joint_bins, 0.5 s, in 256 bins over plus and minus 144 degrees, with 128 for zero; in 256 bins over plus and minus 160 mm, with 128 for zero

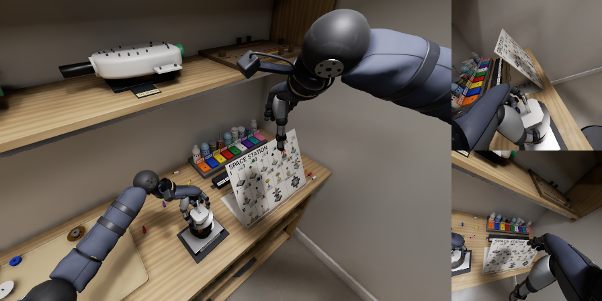R joints 106 42 -76 117 -104 97 -108, 493 -129 527, 0 0 -100, 100 0 0, 96, tips 15 -12 123, 21 106 124, 4 106 125, -13 107 122, -28 104 102. L joints 27 25 -30 90 67 -74 -13, 500 81 169, -32 -27 -91, -67 75 1, 44, tips 15 -6 124, 15 -87 125, 6 -43 69, -10 -41 60, -22 -40 55. Torso joints 874. Base. Head -2 41. Camera 135 -3 774, 76 -3 -65, -3 -100 0

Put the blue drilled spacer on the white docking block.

128 128 128 128 128 128 128 255 128 128 128 128 128 128 128 128 128 128 128 128 128 128 128 129 129 128 130 128 126 131 120 128 128 128 128 128 128 128 127 130 128 128 129 128 128 129 128 128 128 128 128 128
